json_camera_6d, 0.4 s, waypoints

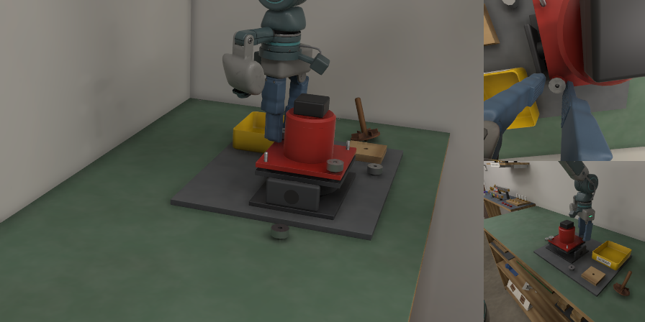R 57 -48 1246, -4 93 36, -69 24 -69, 34. Camera 488, 4 -93 -36
{"arm": {"position": [0.057, -0.048, 1.246], "rotation": [0.726, 0.275, -0.631, -0.687, 0.237, -0.687], "gripper": 0.034}}

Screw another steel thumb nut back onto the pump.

{"arm": {"position": [0.061, -0.047, 1.243], "rotation": [0.950, 0.147, -0.275, -0.310, 0.333, -0.891], "gripper": 0.000}}
